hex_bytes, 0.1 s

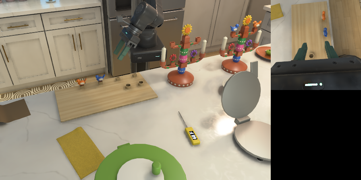R -81 512 983, -55 81 -22, -38 0 93, 50. Base. Camera 1613, 0 59 81, 100 0 0

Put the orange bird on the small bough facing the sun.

88D84F9118008008008A8800800800
